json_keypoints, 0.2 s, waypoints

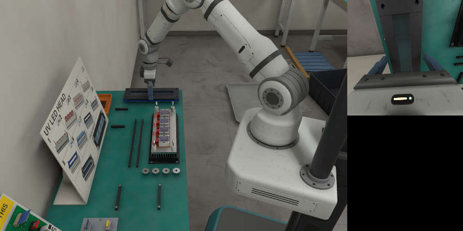R 606 -240 841, 0 0 -100, -36 93 0, 102. Base. Camera 86 811 1600, 29 -74 -61, -93 -36 -1
{"arm": {"points": [606.3, -239.9, 961.1, 628.0, -296.4, 840.9, 584.3, -182.9, 841.2]}, "base": [0.0, 0.0, 0.000]}

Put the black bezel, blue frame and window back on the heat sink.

{"arm": {"points": [605.4, -239.5, 943.8, 627.2, -296.1, 823.7, 583.5, -182.6, 823.9]}}
